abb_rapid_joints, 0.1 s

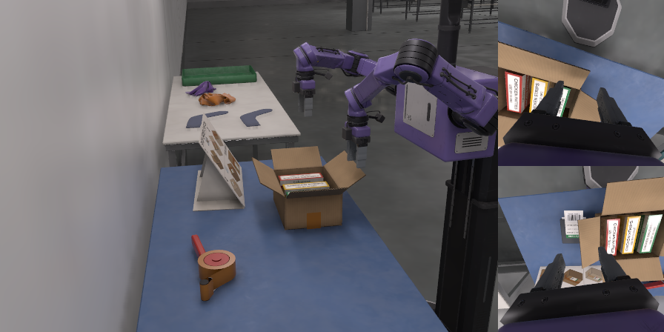R joints 124 83 72 121 -33 -127 84, 400 -350 320, 0 0 -100, 0 100 0, 63. L joints 128 11 63 118 -42 -70 112, 330 -21 228, 0 0 -100, -3 100 0, 63. Torso joints 772. Base. Camera 985 1489 822, -18 -92 -35, -98 21 -4
T_ROB_R: MoveAbsJ [124.1,83.3,72.3,121.4,-33.2,-127.2,83.8], vmax, fine, tool0;
T_ROB_R: g_MoveTo 63.4;
T_ROB_L: MoveAbsJ [127.7,10.8,63.4,118.3,-42.3,-70.2,111.6], vmax, fine, tool0;
T_ROB_L: g_MoveTo 63.4;
Set_torso [771.7];
Set_base [0.0,0.0,0.0];

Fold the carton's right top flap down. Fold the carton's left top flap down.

T_ROB_R: MoveAbsJ [121.8,83.6,71.4,120.0,-37.3,-122.7,80.1], vmax, fine, tool0;
T_ROB_R: g_MoveTo 23.4;
T_ROB_L: MoveAbsJ [126.4,12.5,62.3,116.6,-42.6,-71.4,108.0], vmax, fine, tool0;
T_ROB_L: g_MoveTo 94.0;
Set_base [-0.1,0.0,0.0];
